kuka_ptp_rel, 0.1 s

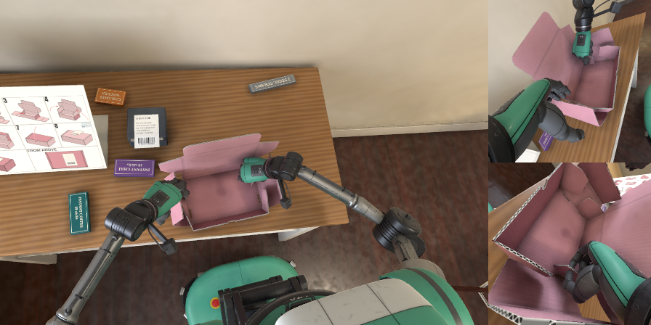R joints 40 30 -55 96 50 -64 -37, 472 -39 39, 22 -19 -96, 16 97 -16, 0, tips 19 38 105, 19 53 107, 7 45 63, -10 42 56, -22 42 51. L joints 15 78 -21 126 84 -52 -11, 396 223 175, -1 -4 -100, -66 75 -2, 79, tips 15 0 124, 21 -94 125, 4 -94 125, -12 -95 122, -28 -95 107. Torso joints 301. Base. Camera 203 191 1105, 28 -19 -94, -23 -97 13

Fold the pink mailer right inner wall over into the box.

R: PTP_REL {A1 -0.88, A2 0.18, A3 0.21, A4 0.46, A5 -0.88, A6 1.31, A7 0.95}
L: PTP_REL {A1 -3.24, A2 7.30, A3 0.35, A4 0.94, A5 3.22, A6 6.92, A7 3.17}
L: GRIP(77.3)
L: SET_thumb({thumb_x 0.1, thumb_y -1.0, thumb_z 0.0})
L: SET_ring({ring_x 0.0, ring_y 1.0, ring_z -0.1})
L: SET_little({little_x 0.0, little_y 1.3, little_z 0.1})
